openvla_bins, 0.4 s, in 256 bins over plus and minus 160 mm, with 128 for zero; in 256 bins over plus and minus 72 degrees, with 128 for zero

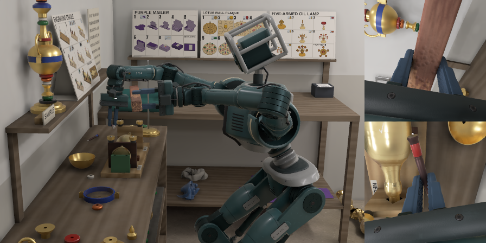R -287 8 1993, -10 98 14, -96 -6 -27, 10. L -151 -73 1607, -100 6 -5, 4 96 27, 36. Base. Camera 1420, 1 -97 -25

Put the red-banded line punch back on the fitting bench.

109 152 137 139 101 127 0 128 128 128 128 128 128 0 128 128 128
